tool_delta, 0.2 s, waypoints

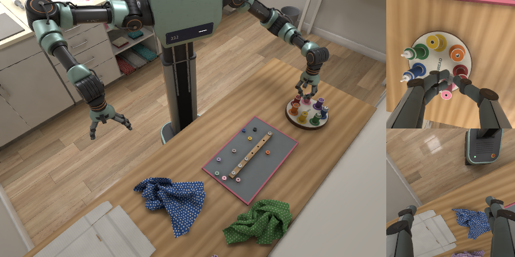R -357 785 594, 0 100 0, 93 0 36, 126, tips 0 -75 146, 12 74 147, -12 74 147. L 548 928 911, 6 100 -5, -78 8 62, 7, tips 0 13 145, 12 -10 146, -12 -11 146. Base. Camera 1056, -3 80 61, 100 3 0

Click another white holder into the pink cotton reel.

R500499501500500500500 L432489494500500500493t500492497i500505498m500507497 B500500500
